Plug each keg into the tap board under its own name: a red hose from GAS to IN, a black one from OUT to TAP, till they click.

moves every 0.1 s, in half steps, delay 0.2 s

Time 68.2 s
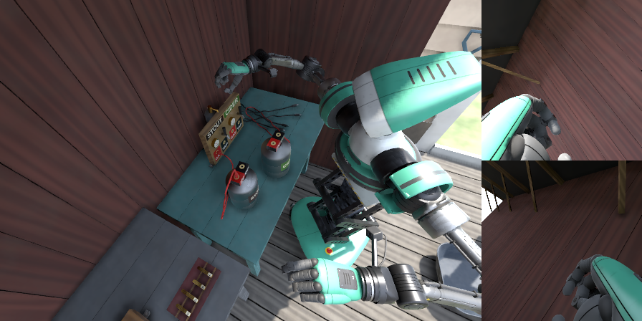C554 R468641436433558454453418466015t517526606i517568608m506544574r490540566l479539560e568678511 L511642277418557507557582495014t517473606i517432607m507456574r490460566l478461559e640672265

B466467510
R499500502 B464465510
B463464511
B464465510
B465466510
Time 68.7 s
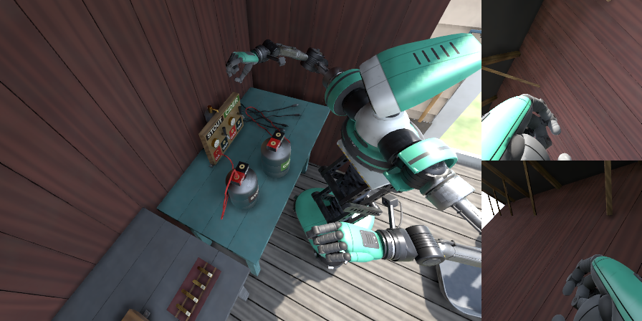C554 R479640453434557451454418466015t517526606i517568608m506544574r490540566l479539560e576678531 L528641295418557504557582497014t517473606i517432607m507456574r490460566l478461559e657672286

B468469509
B472472508
B477478507
B483484505
B490490503
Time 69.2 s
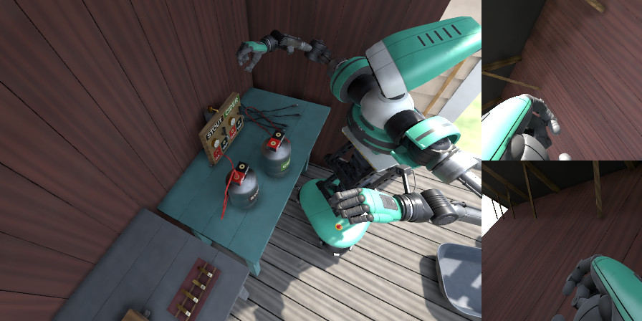C554 R489640468436557449455418464015t517526606i517568608m506544574r490540566l479539560e582678548 L542641312418557501557582498014t517473606i517432607m507456574r490460566l478461559e671672307

hold
hold
hold
hold
hold
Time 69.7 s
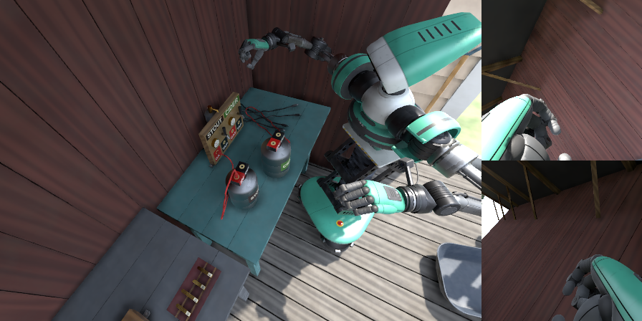C554 R489641469436557449455418464015t517526606i517568608m506544574r490540566l479539560e583678551 L544642314418557501557582499014t517473606i517432607m507456574r490460566l478461559e673672310

hold
hold
hold
hold
hold
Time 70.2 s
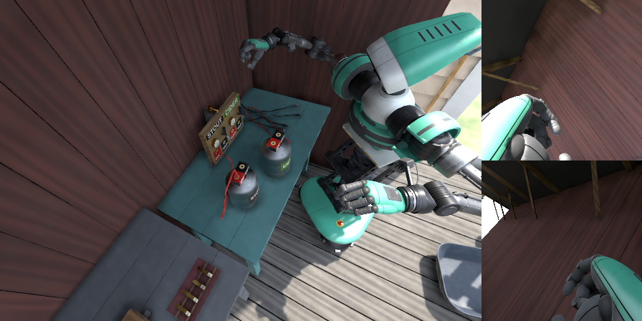C554 R490640470436557449455418464015t517526606i517568608m506544574r490540566l479539560e583678551 L544641314418557501557582499014t517473606i517432607m507456574r490460566l478461559e673672310

R509522511
R519548521
R525580529501498498500
R525596532504494498500
R522598532510486495500
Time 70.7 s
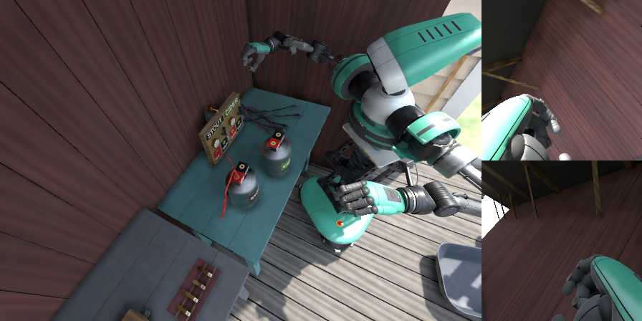C554 R492649473436558449455418464015t517526606i517568608m506544574r490540566l479539560e588687551 L544641314418557501557582499014t517473606i517432607m507456574r490460566l478461559e673672310

R521592531514478493500
R523596535519468490500e526550488
R529606540523462488500e522544487
R532612546526460488500e515532489
R532614549529460488500e507518492
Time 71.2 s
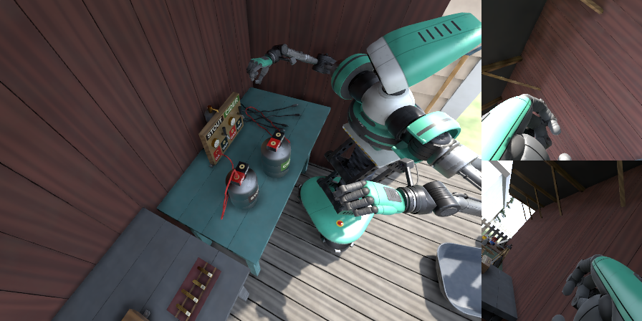C554 R499675481451568445460427445015t517526606i517568608m506544574r490540566l479539560e597703549 L544641314418557501557582499014t517473606i517432607m507456574r490460566l478461559e673672310

R532614551530458486500e501504498
R535612551531458485500e497492503
R535612554533460483500e496484507
R537610555534462482500e494476510
R539608559535464480500e494474510
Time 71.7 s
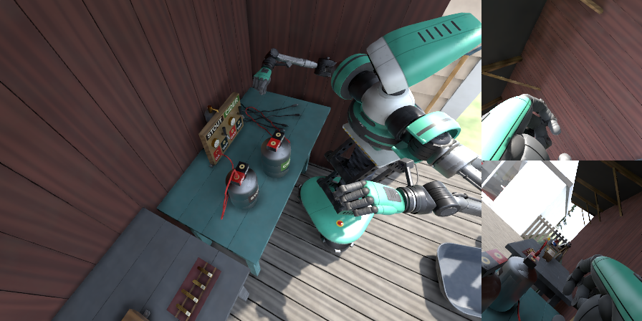C554 R509704494478584451478447418015t517526606i517568608m506544574r490540566l479539560e599705548 L544641314418557501557582499014t517473606i517432607m507456574r490460566l478461559e673672310

R542606562534466479500e492474509
R545602565533468480500e492474509
R546600566531470479500e492474509
R548596570531472476500e491474508
R550590574531474476500e489476507
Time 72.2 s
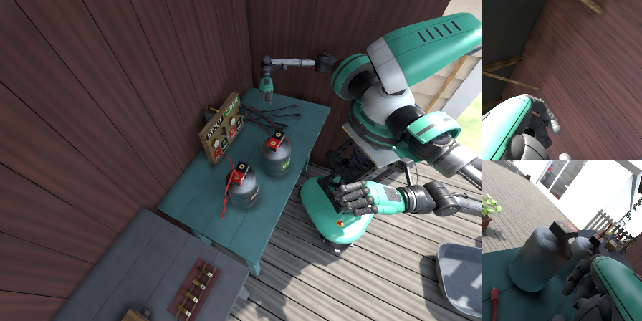C554 R521732511505596474498474404015t517526606i517568608m506544574r490540566l479539560e597700550 L544642314418557501557582499014t517473606i517432607m507456574r490460566l478461559e673672310

R554586578529478475500e492476506
R556582582526482472500
R558576586522484471500
R558570589520488470500
R563564593516492469500
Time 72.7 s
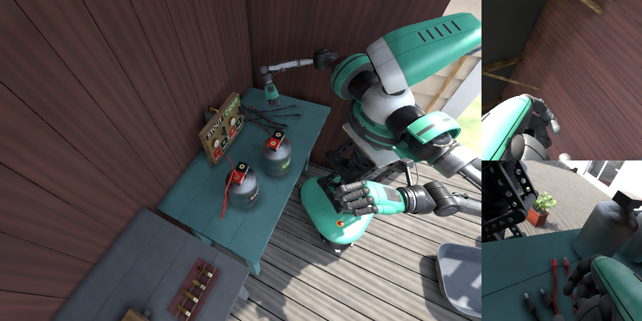C554 R536754532530595499513495401015t517526606i517568608m506544574r490540566l479539560e595694551 L544641314418557501557582499014t517473606i517432607m507456574r490460566l478461559e673672310

R564556594512494468500
R559544588508496475500e470484498
R550532574504498483500
R544534556502500491500
R539536544
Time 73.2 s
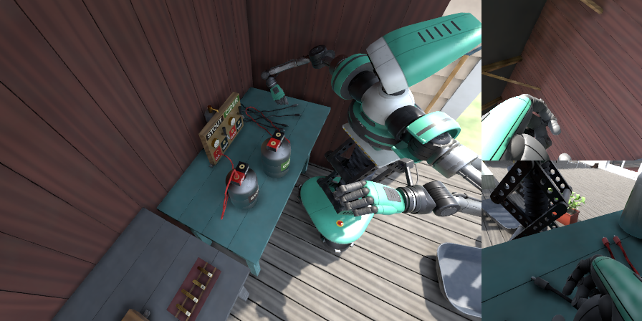C554 R552766555551586509518499402015t517526606i517568608m506544574r490540566l479539560e589691551 L544642314418557501557582499014t517473606i517432607m507456574r490460566l478461559e673672310

R526526525
hold
hold
hold
hold
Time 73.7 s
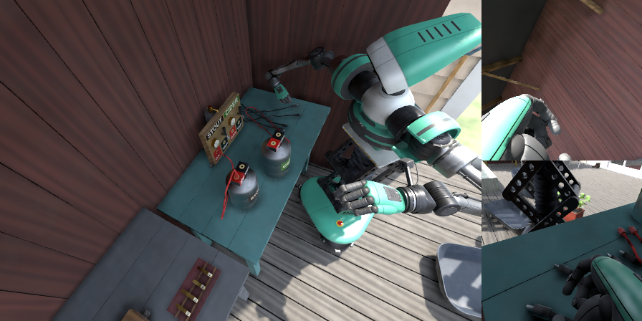C554 R557771561552585509517500402015t517526606i517568608m506544574r490540566l479539560e589693551 L544641314418557501557582499014t517473606i517432607m507456574r490460566l478461559e673672310

R524522500500498500500
R543544500500496500500
R540554500
R516548500
R500538500
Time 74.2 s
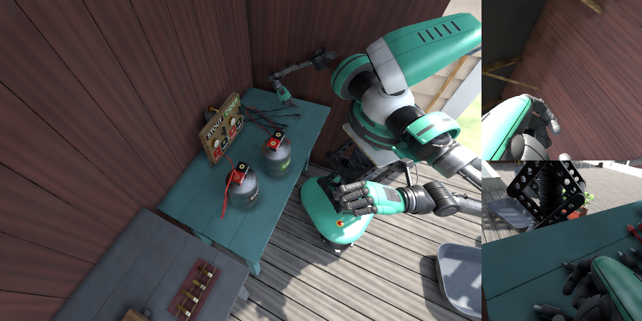C554 R563778561552585510519500402015t517526606i517568608m506544574r490540566l479539560e592696551 L544641314418557501557582499014t517473606i517432607m507456574r490460566l478461559e673672310

R497526500
R498512499
hold
hold
hold
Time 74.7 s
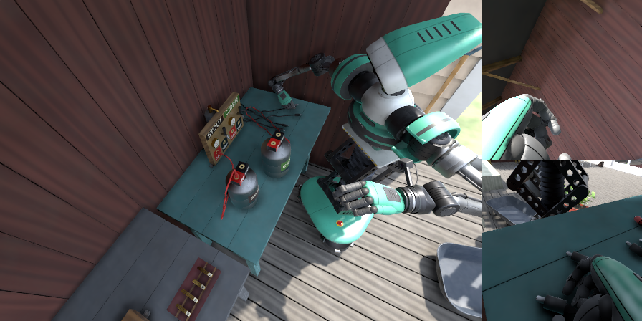C554 R563784560552585510519500402015t517526606i517568608m506544574r490540566l479539560e591701548 L544641314418557501557582499014t517473606i517432607m507456574r490460566l478461559e673672310

hold
R502500501
R502502501
R502504501
Rt500503500i500497500
Rt501505500i501495500
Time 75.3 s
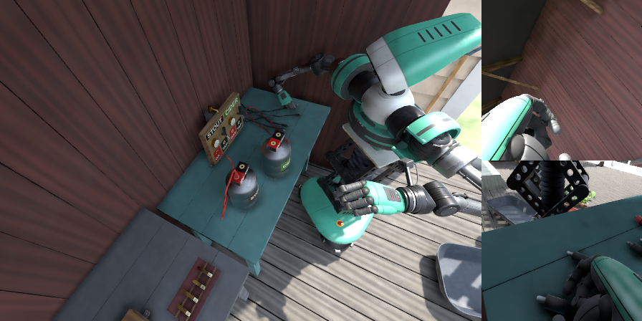C554 R563785561552585510519500402015t517526606i517568608m506544574r490540566l479539560e591701548 L544641314418557501557582499014t517473606i517432607m507456574r490460566l478461559e673672310

hold
Ri501495500
Ri500495500
Rt500501500i500495500
Rt499502500i500495500
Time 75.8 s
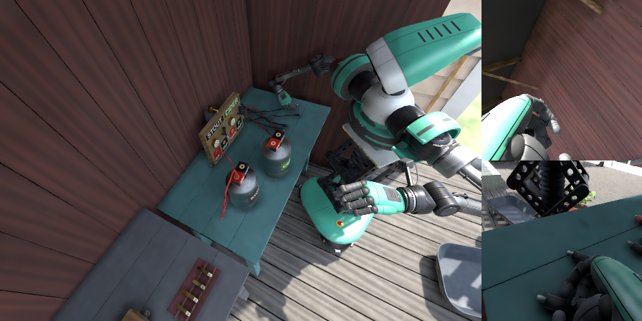C554 R563785561552585510519500402007t518531607i518561608m506544574r490540566l479539560e591701548 L544641314418557501557582499014t517473606i517432607m507456574r490460566l478461559e673672310

Rt500503500i501495500
Rt500504498i501496498m500500499r500500499l500500499
R500502500t501513493i502489492m500500497r500500497l500500497
R500504500t502521487i504482486l501500497
R500504500t503522486i505479485m500500497r500500497
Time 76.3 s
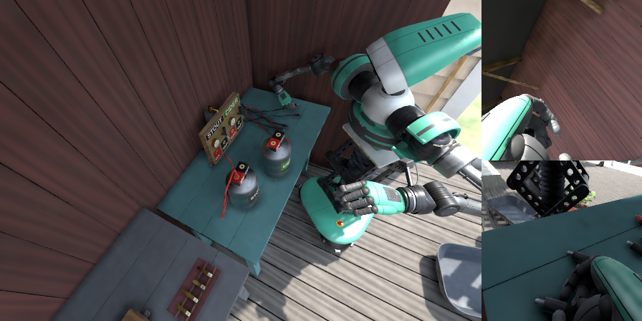C554 R563785561552585510519500402005t518532607i518559608m507544573r490540565l479539559e591701548 L544641314418557501557582499014t517473606i517432607m507456574r490460566l478461559e673672310

Rt503524485i505478485m500500497r500500497l501501497
Rm500500497
Rt502524484m500500497r499500497
R502506501m500500497r499500497l500500498
hold
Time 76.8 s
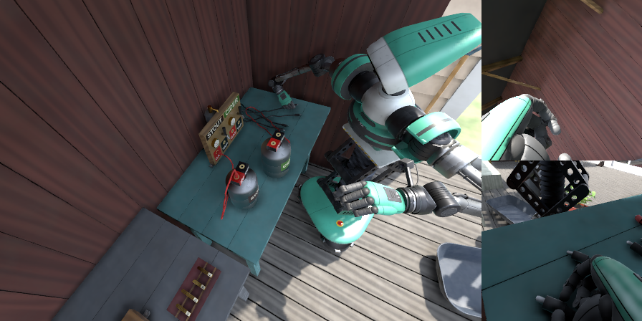C554 R563785561552585510519500402005t519531608i519558608m507544569r490540561l479540555e591702548 L544642314418557501557582499014t517473606i517432607m507456574r490460566l478461559e673672310

Rm500500497r500501497l500500498
hold
Ri505479486m500500497r500501498l500501498
hold
R499498502t502525482i505478485m500501498r500501499
R497484500t502526481i505477484l500501499
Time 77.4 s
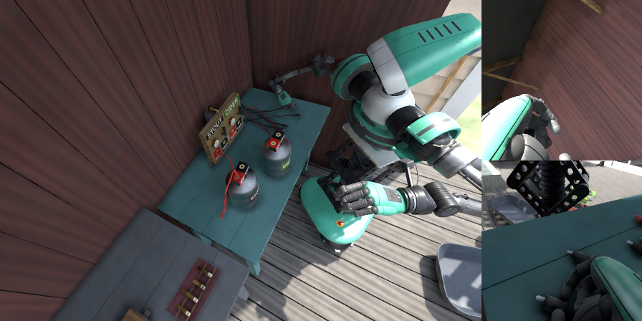C554 R563785561552585510519500402004t519532608i518558608m507544564r490541557l478541552e591702548 L544642314418557501557582499014t517473606i517432607m507456574r490460566l478461559e673672310

R491466495500502500500t502527480r500502499
R467436477
R440416459500500503500i505477483
R416414444499496507500
R408430435499492510500e469470497
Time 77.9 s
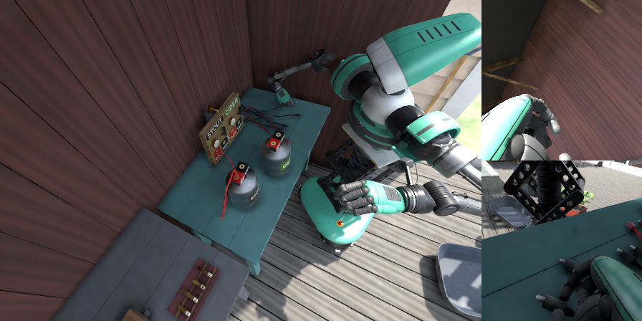C554 R557774557551585510519500402005t519532608i519558608m507545563r490543556l478542551e591694551 L544641314418557501557582499014t517473606i517432607m507456574r490460566l478461559e673672310

R413448433500490513500e464480493
R420460437501488514500e467492490
R423468434502484520500e471510488
R416472426502478523500
R411476416503474527500
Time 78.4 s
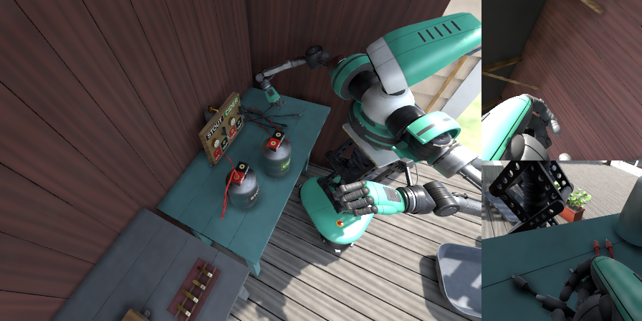C554 R535761540539591516529504404005t519532609i519558608m507545563r490543556l478542551e583691549 L544642314418557501557582499014t517473606i517432607m507456574r490460566l478461559e673672310

R408478408505468531500
R409482404508464536500
R410488402509460539500
R414494403509456542500
R420498405510454543500
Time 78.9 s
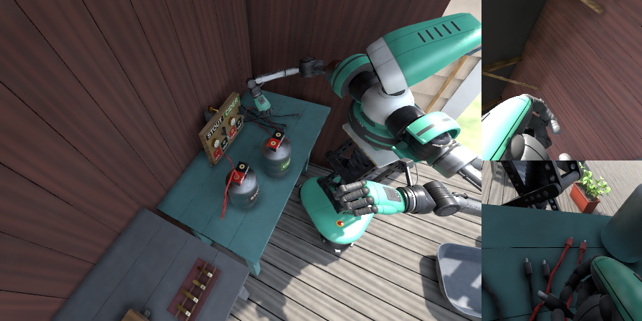C554 R511756518507596528552520417004t519532609i519558608m507545563r490543556l478542551e572701540 L544641314418557501557582499014t517473606i517432607m507456574r490460566l478461559e673672310

R428500409510454543500
R435504413512452542500
R441510418512452542500t502520487i504481488
R444512423513452543500
R457510439510460535500t499500503i500500503m500499512r500497510l501497509
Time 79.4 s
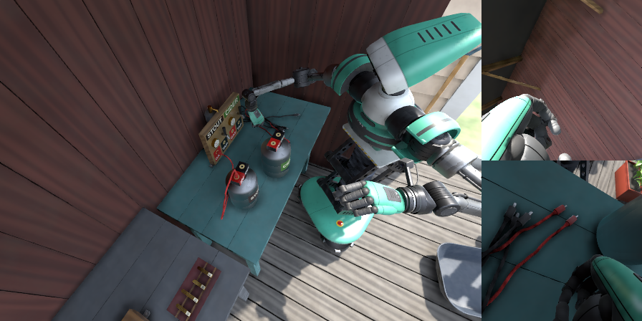C554 R491757495461587530568550446000t519540604i520551605m507545562r490543556l478542551e564708529 L544641314418557501557582499014t517473606i517432607m507456574r490460566l478461559e673672310

R479506469504478520500t499500501i500500501
R495502493t501511494i502491495m500499508r500498507l501498506
Rt503521486i504482486m500500498r500501498l500501499
Rt503521486i504482486m500500497r500500497l501500497
Rt502516489i503486490m500500497r500500497l501501497
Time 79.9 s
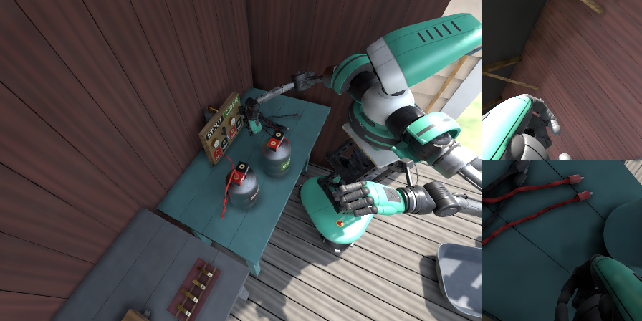C554 R485758487442578525567563460000t518541606i519550607m507543572r490540564l479539558e563709527 L544641314418557501557582499014t517473606i517432607m507456574r490460566l478461559e673672310

Rt502512492i503489492m500500498r500500498l500500498
R506486502498506499500t502508493i502493494
R513466509495512493500t500496498i500505499m499500502r500500502l500500502
R525460516490526487500t500486501i499517501m499500505r500501504l501499503
R535470524486542480500t499485500i498519502r500500504
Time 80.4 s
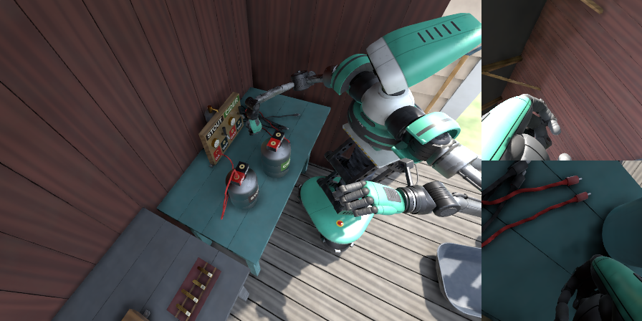C554 R487755488445579526567561457000t518540605i519551606m507544569r490540561l479540555e563708528 L544642314418557501557582499014t517473606i517432607m507456574r490460566l478461559e673672310

R541484529482552474500t499487502l500500502
R544492532482554472500t500494500m500500501r500500502
R544498532482554472500t500498501i499501500r500500501l500500501
R545502533481554473500l500500501
R545506533481554473500t500501500i500499500
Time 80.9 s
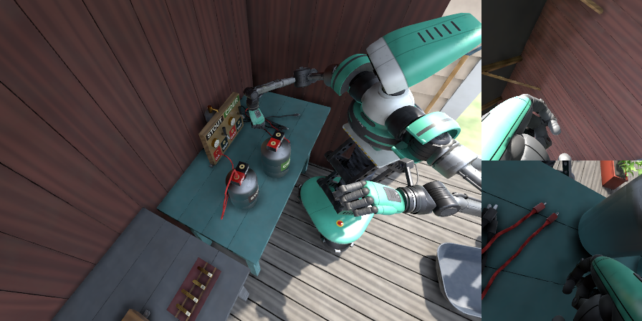C554 R498751495475592531552540424017t517525606i517570608m506543574r490541566l479539559e567707533 L544641314418557501557582499014t517473606i517432607m507456574r490460566l478461559e673672310

R545510536481554473500i500499500
R547512535482554474500i500499500
R547514535482554474500i500499500
R547516535482552472500t500501500i500499500
R547520535482552472500
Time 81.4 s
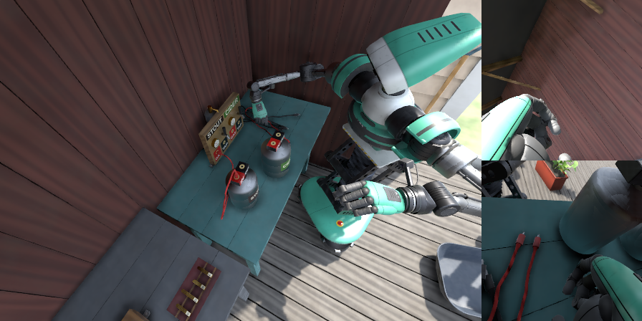C554 R511754503510598519516517403015t517526606i517569608m506543574r490541566l479539559e577704541 L544641314418557501557582499014t517473606i517432607m507456574r490460566l478461559e673672310

R548522536482554474500
R549526534482554474500
R549532534481554473500
R549538532482552472500
R546544523485542477500
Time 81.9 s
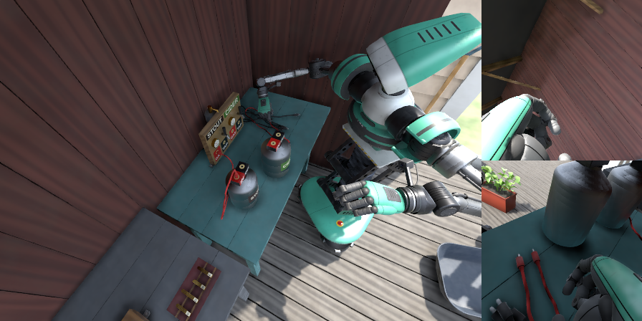C554 R524759511536593491472502404015t517526606i517568608m506543574r490541566l479539559e592707546 L544641314418557501557582499014t517473606i517432607m507456574r490460566l478461559e673672310

R538550514492528485500
R525538505497516492500
hold
R500502500500500500500
hold
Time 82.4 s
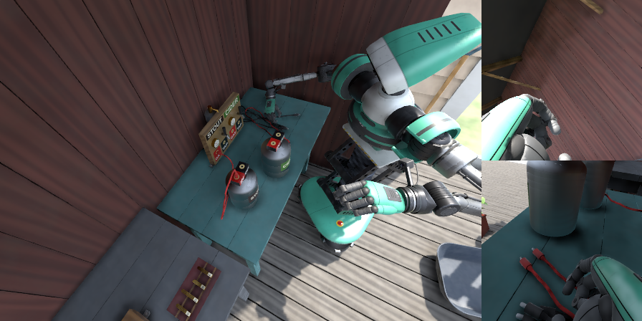C554 R532768514543587475450500414015t517526606i517568608m506543574r490541566l479539559e602713544 L544641314418557501557582499014t517473606i517432607m507456574r490460566l478461559e673672310

R500500500
hold
R512508492505506507500
R526518482511512518500
R538524477518518526500
R539524476519520527500
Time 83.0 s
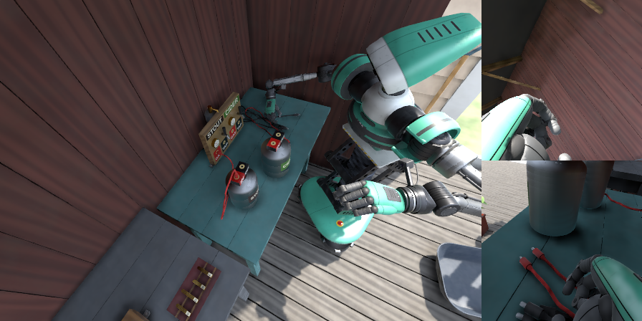C554 R533770513540588476448500415015t517526606i517568608m506543574r490541566l479539559e607714544 L544641314418557501557582499014t517473606i517432607m507456574r490460566l478461559e673672310

R528528482514514520500
R512538492
R500538500
R499530502
R500516500
